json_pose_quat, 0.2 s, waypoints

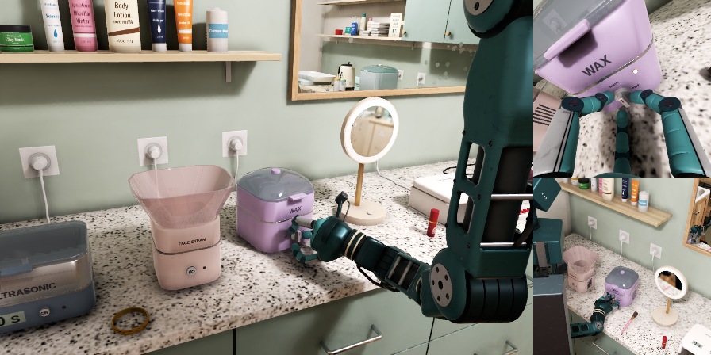R 386 -288 904, 77 -49 -41, -56 -22 -80, 28, tips 0 -22 153, 20 11 153, -19 11 152. Camera 168 508 1362, 33 -87 -35, -93 -36 2
{"arm": {"position": [0.386, -0.288, 0.904], "rotation": [0.133, -0.573, 0.612, -0.528], "gripper": 0.028, "thumb": [0.000, -0.022, 0.153], "index": [0.020, 0.011, 0.153], "middle": [-0.019, 0.011, 0.152]}}

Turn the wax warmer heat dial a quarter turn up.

{"arm": {"position": [0.383, -0.286, 0.906], "gripper": 0.029, "thumb": [0.000, -0.023, 0.153], "index": [0.019, 0.011, 0.153], "middle": [-0.019, 0.011, 0.153]}}
